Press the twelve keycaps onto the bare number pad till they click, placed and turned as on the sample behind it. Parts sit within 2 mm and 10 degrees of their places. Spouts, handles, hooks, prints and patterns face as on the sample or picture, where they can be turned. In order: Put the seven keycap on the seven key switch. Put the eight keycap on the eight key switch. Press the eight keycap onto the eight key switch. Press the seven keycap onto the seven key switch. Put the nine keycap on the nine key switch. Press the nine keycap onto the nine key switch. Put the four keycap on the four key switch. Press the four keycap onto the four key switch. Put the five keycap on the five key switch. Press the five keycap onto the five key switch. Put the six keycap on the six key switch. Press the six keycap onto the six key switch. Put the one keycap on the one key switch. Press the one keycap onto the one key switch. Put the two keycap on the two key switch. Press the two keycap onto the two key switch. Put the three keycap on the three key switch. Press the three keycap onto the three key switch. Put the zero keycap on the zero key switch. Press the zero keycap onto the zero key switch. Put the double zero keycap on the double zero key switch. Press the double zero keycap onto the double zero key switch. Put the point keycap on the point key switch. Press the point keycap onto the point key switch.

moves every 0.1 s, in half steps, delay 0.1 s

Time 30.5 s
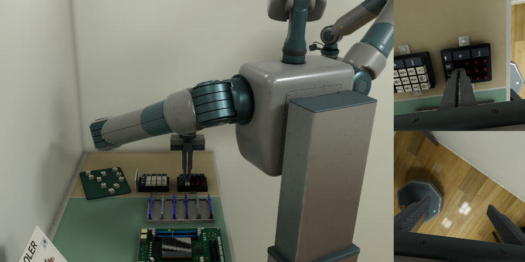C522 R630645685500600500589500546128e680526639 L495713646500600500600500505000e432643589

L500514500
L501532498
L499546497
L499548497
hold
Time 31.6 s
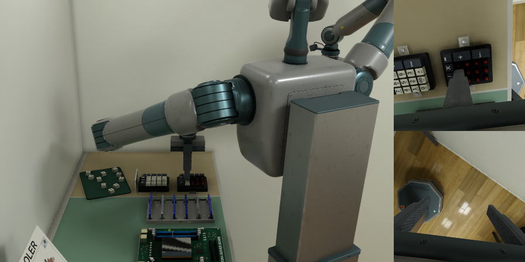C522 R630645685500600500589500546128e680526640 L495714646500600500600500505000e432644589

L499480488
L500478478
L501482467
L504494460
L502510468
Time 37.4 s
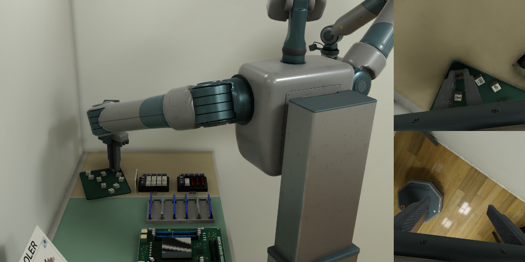C522 R630645685500600500589500546128e680526639 L420721675500600500581500441018e429632593

L522450491500490500500e483474489
L548438483500480500500
L584440470500472500500
L612448461501470498500
L633462451501468498500
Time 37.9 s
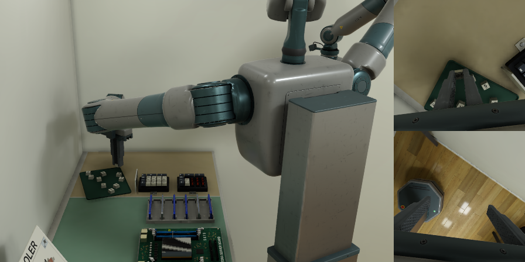C522 R629645685500600500589500546128e680526639 L423714674500600500584500446018e426628590

L643474449499468497500
L648484448498468499500
L650492449498466499500e508518502
L652496448498466499500e513520509
L652498448499466497500
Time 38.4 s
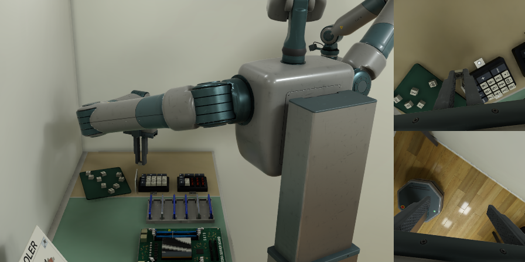C522 R630645685500600500589500546128e680526639 L451708665499600500594501467018e423630585

L652500448499468497500
L650502449499468497500
L643506449501468498500
L629508454500468500500
L605512462500470500500
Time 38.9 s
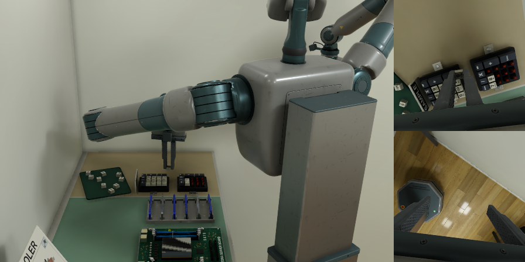C522 R630645685500600500589500546128e680526639 L479708656500600500599500488018e428636588

L578514472498474499500
L547512481499482497500
hold
hold
hold
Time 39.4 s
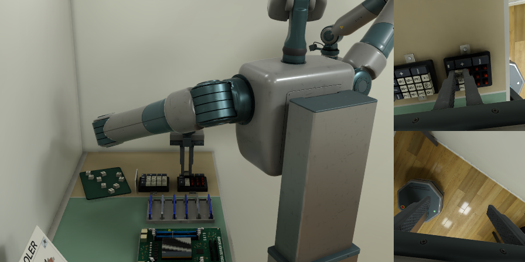C522 R630645685500600500589500546128e680526639 L494710651500600500600500504018e433642592

hold
hold
L500508496
L500518496
L500520496
L499516497
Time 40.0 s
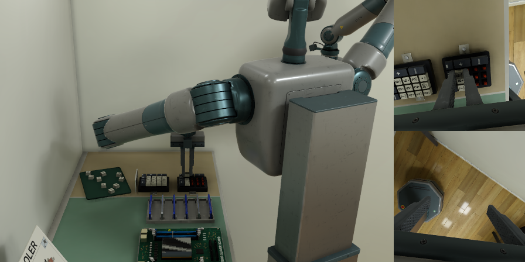C522 R630645685500600500589500546128e680526639 L495712651500600500600500504018e433642592

L499508497
L499504497
hold
hold
hold
L499498497500500500505
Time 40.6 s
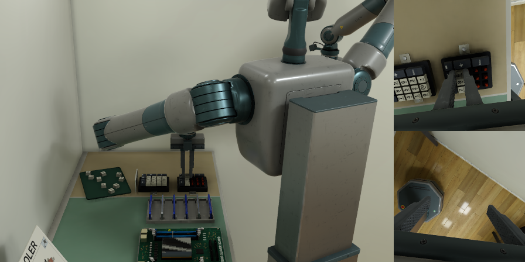C522 R630645685500600500589500546128e680526639 L495714651500600500600500504018e434644591

hold
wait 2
L499496497
L499492497
L499490497
hold
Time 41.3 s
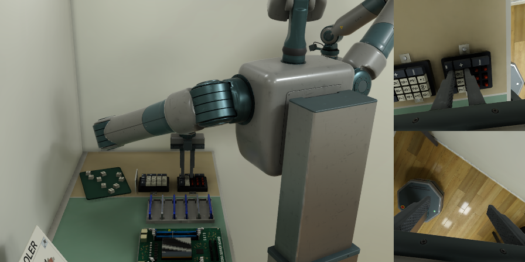C522 R630645685500600500589500546128e680526639 L495714651500600500600500504023e434643591

L499494497
hold
hold
hold
L499500497502500501477
L499502497
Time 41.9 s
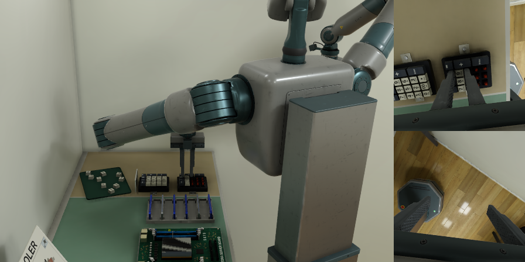C522 R630645685500600500589500546128e680526639 L495713651500600500600500504023e434643591

L499508497
L499514497500500500500
L499532497
L501544498
L499546497
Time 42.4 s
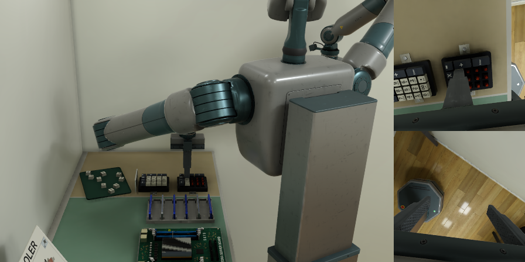C522 R630645685500600500589500546128e680526639 L495714651500600500600500504000e434644591

L499548497e507516499
Le505514498
hold
hold
hold
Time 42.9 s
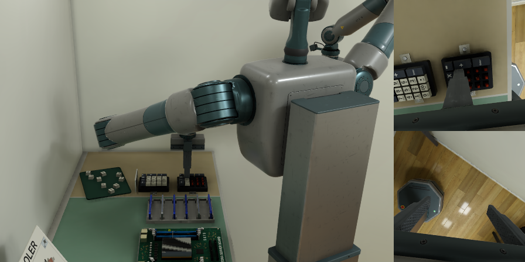C522 R630645684500600500589500546128e680526640 L495714651500600500600500504000e434643592

L497510496
L491478496500500500528
L468460493500498500500
L442444492501494498500
L410442485503492499500
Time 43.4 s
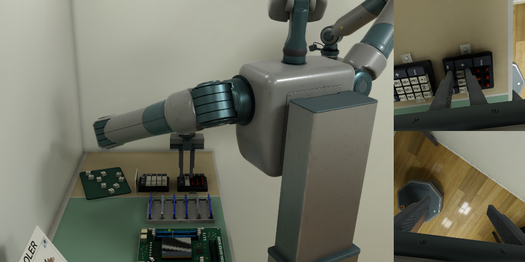C522 R630646686500600500589500545128e680527639 L494713651500600499600500504028e433642592

L385454480503492499500
L366470479500492500500
L357480483500490500500
L354488484500490500500
L354492484500490500500
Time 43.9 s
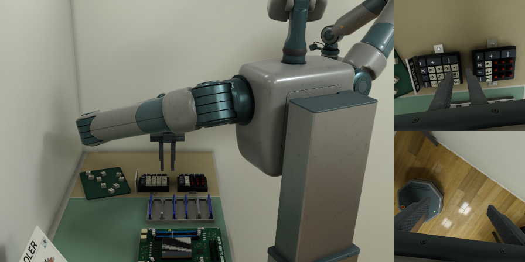C522 R630645685500600500589500545128e680526639 L473705648500600500600500509028e422635580

L353494482500492500500e460468431
L354496480500492500500e465468436
L353498482502492501500
L353500482501492503500
L353504482501490503500
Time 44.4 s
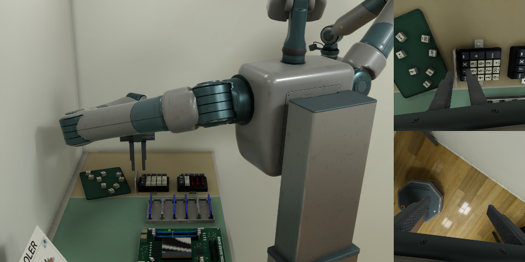C522 R630645685500600500589500545128e680526639 L448704646501600500599499515028e414629566

L357510483499490502500
L373530482500490500500
L393548486500492500500
L427558489502492501500
L457556492501494503500
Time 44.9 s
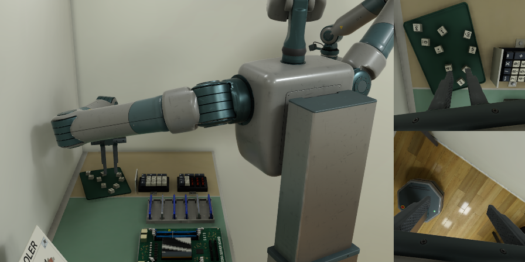C522 R629645685500600500589500546128e680526639 L421706643501600500598499521028e412628558

L479540497
hold
hold
hold
hold
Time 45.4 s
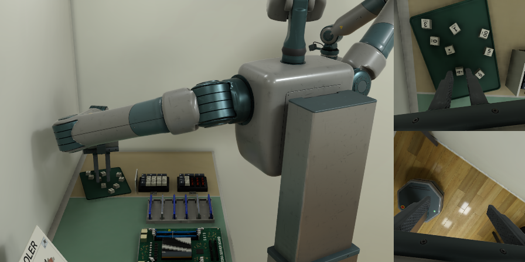C522 R629645685500600500589500546128e680526639 L414715642500600500597500524028e413631558

L501514498500498500500
L501526498
L501532498e506510510
L501526498
L501516498
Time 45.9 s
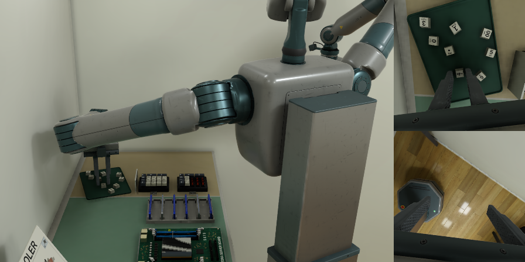C522 R629645685500600500589500546128e680526639 L414719642500600500597500524028e413632559

L501508498
hold
hold
hold
L501498498500500500487
hold
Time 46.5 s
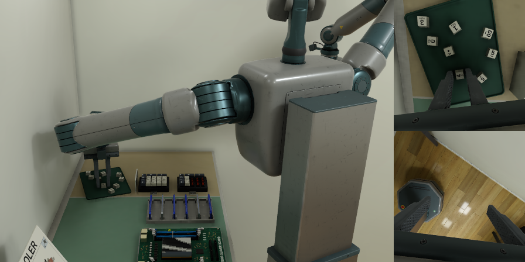C522 R629645685500600500589500546128e680526639 L414721642500600500597500524028e413632559

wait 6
L503498499
hold
hold
L501486498
L504470497
L517442497500504500500
L535422497500506500500
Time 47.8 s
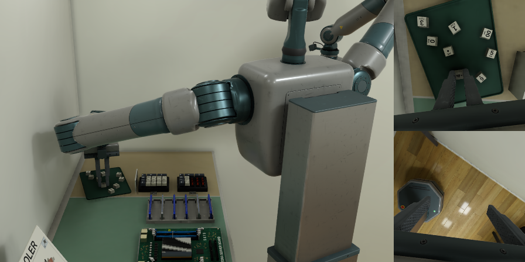C522 R629645685500600500589500546128e680526639 L414719642500600500597500524018e413632559

L570416498500508500500
L602422496500508500500
L631438495500508500500
L647454496500508500500e507498528
L656470496500510500500e513504542
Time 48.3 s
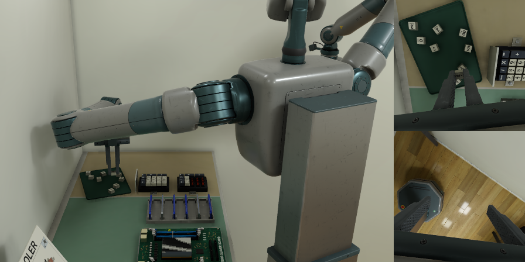C522 R629645685500600500589500546128e680526639 L427706642500600500598500520018e412628558

L658482495499510497500
L661490494499510497500
L661494494499508497500
L661498494498508499500
L658502495500508500500
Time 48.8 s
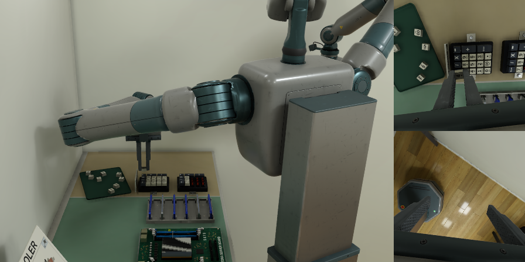C522 R629645685500600500589500546128e680526639 L457702641500600500599500514018e415630567

L658508495500510500500
L656514494501510498500e559540584
L649522495501510498500e564540583
L634530494501508498500
L600538496501508498500
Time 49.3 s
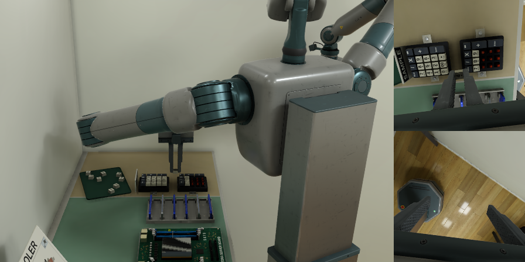C522 R630645685500600500589500546128e680526639 L487704641499600500600500508018e425637583

L569540496
L538532496
L517518497500502500500
L505508498500502500500
hold
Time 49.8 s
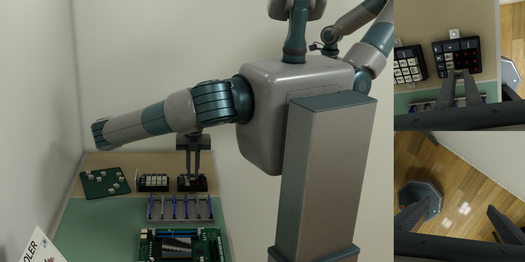C522 R630645685500600500589500545128e680526639 L500710641500600500600500505018e433643589

hold
L499498497
hold
hold
L497498496
L497498496
L497498496
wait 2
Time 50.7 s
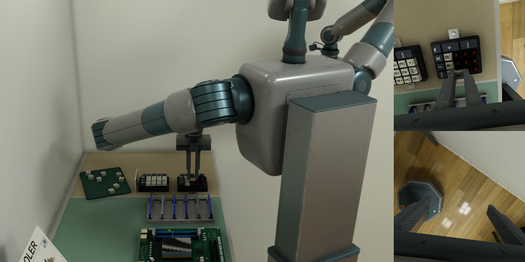C522 R630645685500600500589500546128e680526639 L500710641500600500600500504018e433644590

L499508497
L498518495
L498520495
L499516497
L499508497
hold
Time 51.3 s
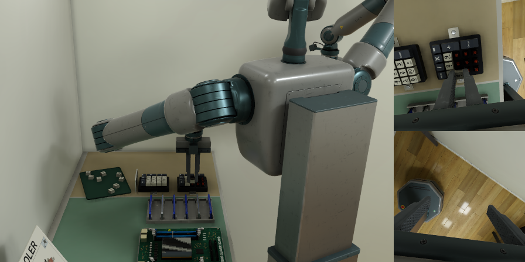C522 R630645685500600500589500546128e680526639 L500713640500600500600500504018e433645589

hold
hold
hold
hold
L499500497500500500505
hold
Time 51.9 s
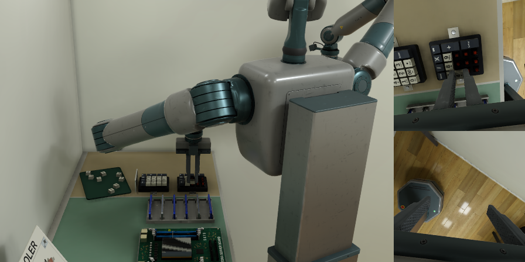C522 R630645685500600500589500546128e680526639 L500714640500600500600500504019e433645589

hold
hold
L500494500
L500490500
L500488500
L499490497
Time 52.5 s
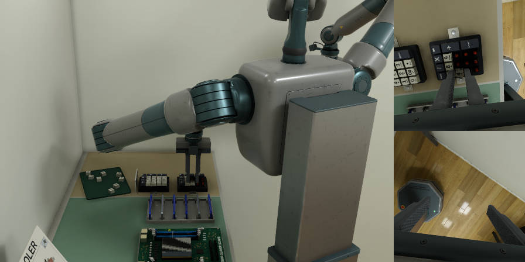C522 R630645685500600500589500546128e680526639 L500713641500600500600500504023e433645589

hold
hold
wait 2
L499500497500500500477
L499502497
L499508497
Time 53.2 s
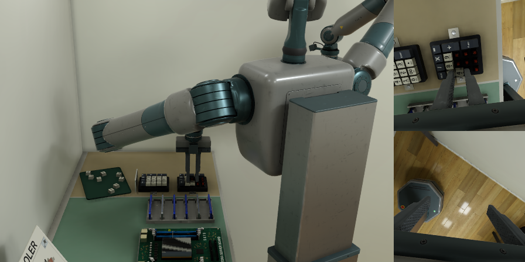C522 R630645685500600500589500546128e680526639 L500712641500600500600500504023e433645589

L499516497
L499532497
L499544497
L499546497
L499546497
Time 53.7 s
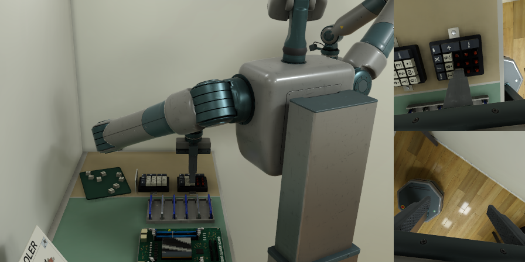C522 R630645685500600500589500546128e680526639 L500714641500600500600500504000e433645589

hold
hold
hold
hold
L496510498
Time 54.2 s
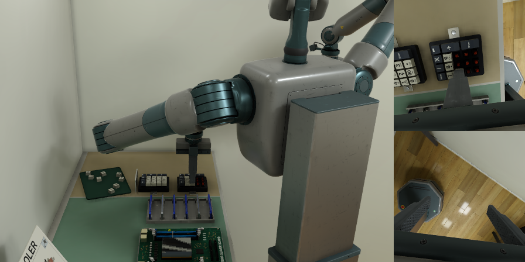C522 R630645685500600500589500546128e680526640 L500714641499600500600501504000e433646589

L489476499501500498528
L467456504501502498500
L437442510501506498500
L404440513500508500500e448438470
L378454518500510500500
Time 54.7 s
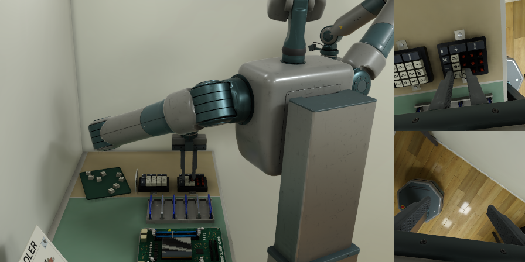C522 R629645686500600500589500545128e680526639 L496711642500600500600500503028e431643588

L359470525500510500500
L352482530500510500500
L346488532500510500500
L347494530502510501500
L347496530502510501500
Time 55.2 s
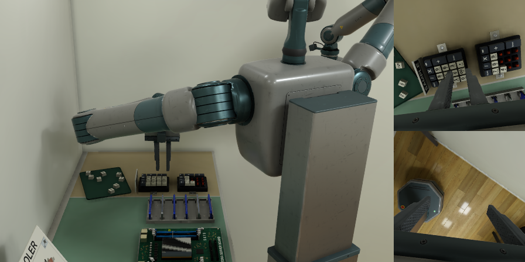C522 R630645685500600500589500546128e680526639 L469704647501600499600499496028e421633578

L346496527502510501500
L346498527502510501500
L351502527502510501500e487474489
L371526524502510501500e495490496
L400548518501510503500
